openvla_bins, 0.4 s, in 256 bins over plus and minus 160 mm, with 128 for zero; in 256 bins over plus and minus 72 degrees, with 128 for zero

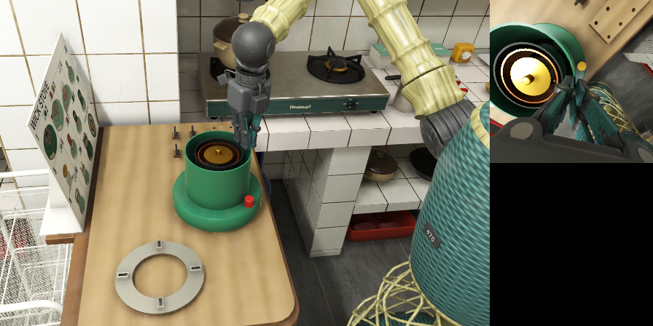R 1 -59 1054, -7 78 62, 83 -30 47, 6. Camera 800, 6 -77 -63

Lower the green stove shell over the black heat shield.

128 129 128 129 128 128 48
